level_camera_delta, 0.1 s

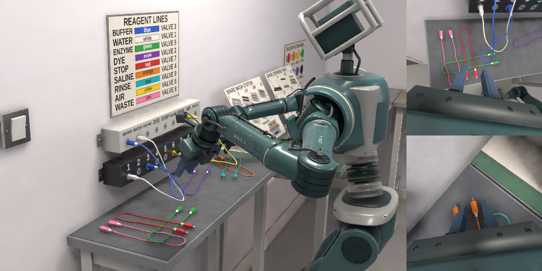R 80 630 2057, -25 84 49, 89 1 45, 30. L -47 476 1370, -40 81 42, 72 -1 69, 31. Base. Camera 1516, 0 26 96, 100 -1 0

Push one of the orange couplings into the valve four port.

R498516498500499500500 L500500500
